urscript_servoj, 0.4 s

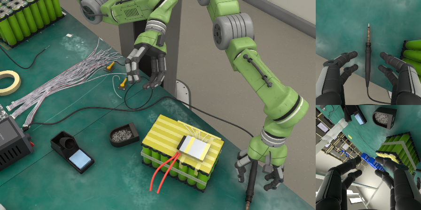R joints -57 -31 60 92 89 106 67, 469 13 209, 88 -19 -44, -13 77 -62, 32, tips 18 -24 147, 18 24 147, -18 24 147, -18 -25 146. L joints 16 34 30 37 42 -109 93, 683 333 65, 22 -7 -97, -30 -96 0, 52, tips 18 34 146, 18 -34 147, -18 -34 147, -18 34 147. Torso joints 642. Camera 1083 75 879, -62 -2 -78, -3 100 0
servoj([-0.9993, -0.5402, 1.0449, 1.6028, 1.5490, 1.8464, 1.1697]) # right
rq_move(190) # right
set_thumb([0.018, -0.024, 0.147]) # right
set_index([0.018, 0.024, 0.147]) # right
set_middle([-0.018, 0.024, 0.147]) # right
set_ring([-0.018, -0.025, 0.146]) # right
servoj([0.2728, 0.5873, 0.5291, 0.6523, 0.7410, -1.9056, 1.6226]) # left
rq_move(150) # left
set_thumb([0.018, 0.034, 0.146]) # left
set_index([0.018, -0.034, 0.147]) # left
set_middle([-0.018, -0.034, 0.147]) # left
set_ring([-0.018, 0.034, 0.147]) # left
set_torso([0.642])

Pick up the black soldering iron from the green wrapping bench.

rq_move(189) # right
set_ring([-0.018, -0.025, 0.147]) # right
servoj([0.2744, 0.5939, 0.4685, 0.6410, 0.6980, -1.8162, 1.5695]) # left
rq_move(193) # left
set_thumb([0.018, 0.024, 0.146]) # left
set_index([0.018, -0.024, 0.147]) # left
set_middle([-0.018, -0.024, 0.147]) # left
set_ring([-0.018, 0.024, 0.147]) # left
